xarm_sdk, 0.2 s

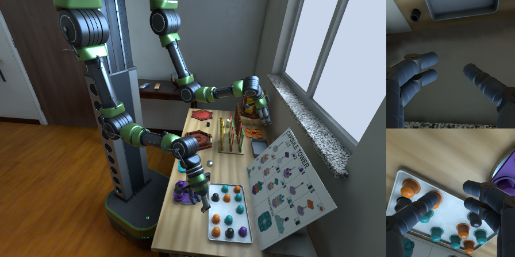R 586 -242 87, 9 4 -99, -88 46 -6, 31, tips 0 -24 145, 12 23 147, -12 23 147. L 667 324 213, 49 9 -86, -17 99 0, 31, tips 0 24 146, 12 -23 147, -12 -23 147. Base. Camera 809 -675 722, -44 73 -53, 85 53 3
right.set_servo_cartesian([586.1, -241.9, 86.8, -176.5, 4.7, -117.3])
right.set_gripper_position(206)
right.move_thumb(0.0, -24.4, 145.2)
right.move_index(11.5, 23.0, 146.6)
right.move_middle(-11.5, 23.5, 147.0)
left.set_servo_cartesian([667.4, 324.1, 212.7, 179.9, 30.1, -170.2])
left.set_gripper_position(207)
left.move_thumb(0.0, 24.5, 145.6)
left.move_index(11.5, -23.3, 146.7)
left.move_middle(-11.5, -23.3, 146.7)
base.move(0.0, 0.0, 0.0)

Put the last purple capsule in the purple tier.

right.set_servo_cartesian([656.4, -229.9, 86.9, -174.6, 3.0, -110.7])
right.set_gripper_position(205)
right.move_thumb(0.0, -25.1, 145.2)
right.move_index(11.5, 22.6, 146.4)
right.move_middle(-11.5, 23.6, 147.0)
left.set_servo_cartesian([667.3, 324.2, 212.7, 179.9, 30.1, -170.2])
left.set_gripper_position(211)
left.move_thumb(0.0, 24.7, 145.6)
left.move_index(11.5, -23.7, 147.0)
left.move_middle(-11.5, -23.7, 147.0)
base.move(0.1, 0.0, 0.0)
